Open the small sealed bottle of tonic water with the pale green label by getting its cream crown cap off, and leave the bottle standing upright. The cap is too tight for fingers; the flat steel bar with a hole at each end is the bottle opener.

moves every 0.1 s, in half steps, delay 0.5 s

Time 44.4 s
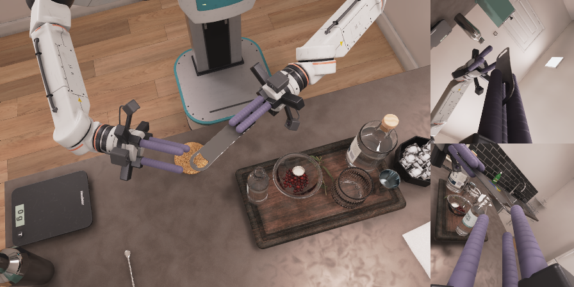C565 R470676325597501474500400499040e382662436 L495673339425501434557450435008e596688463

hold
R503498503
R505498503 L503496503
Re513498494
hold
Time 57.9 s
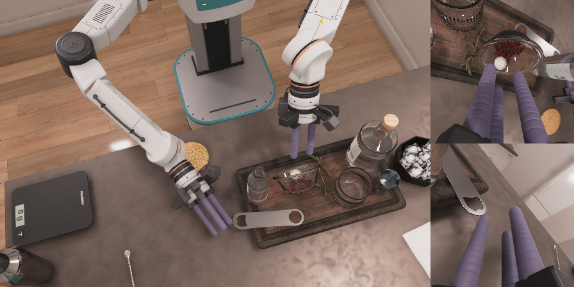C565 R490730298559522422513402482036e385704418 L535712341500583444429461442044e574656468

R457456510500500500540e476462516 L506500513482522478500
R446446520500500500540e463452527 L508502510482520478500
R444444535501500502540e454454534 L507502508482518478500
R444446546501500502540e450458540 L509502508482518477500
R445448552500500500540 L509502508482518477500
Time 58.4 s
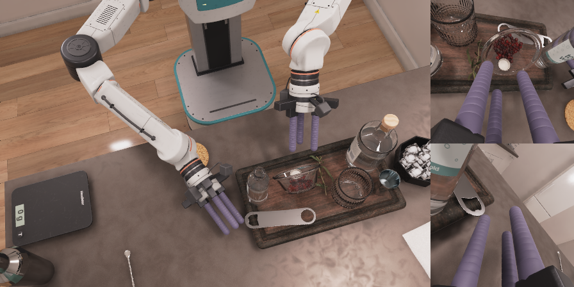C565 R493727298559522422513402482036e386702418 L537712344500571430411468467043e582652476

R447452557500500500537 L509504508481516475500
R451454561 L508504506481516475500
R451454561 L508504506481516475500
R451454562 L510504505481514475500
R454456564 L509504503480512473500
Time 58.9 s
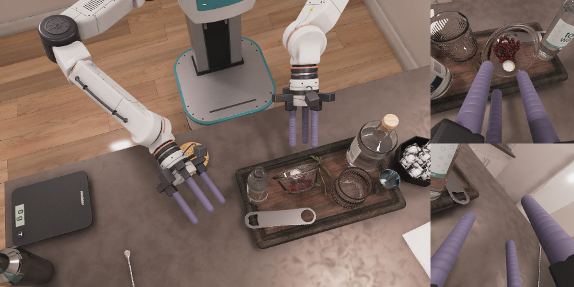C565 R477712308558522422513402483095e371691429 L539713346501558419402485488043e586650481

R454456566 L509504501480512473500
R462464557 L506504500482512472500
R472472543 L506504500482510472500
R485484526 L508504499480508471500
L508506497480508471500e518534484
